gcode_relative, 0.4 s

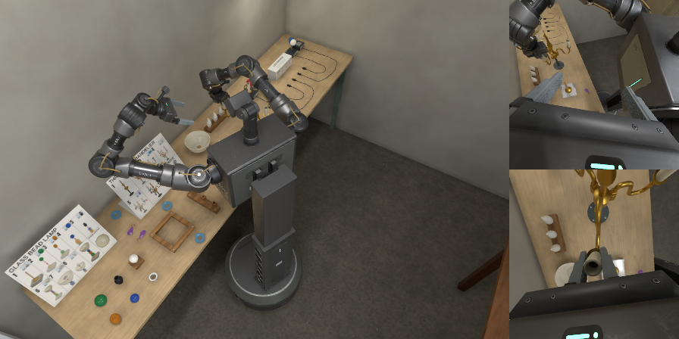R 616 -179 330, 4 -30 -95, -92 -39 8, 23. L 321 159 687, -8 -78 -62, -99 15 -6, 110. Base. Camera -777 507 1752, 50 -31 -80, -57 -82 -4

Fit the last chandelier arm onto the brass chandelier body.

T1 G91 G1 X14.0 Y-12.6 Z-6.5 A-0.9 B-3.1 C-9.6 S0.2
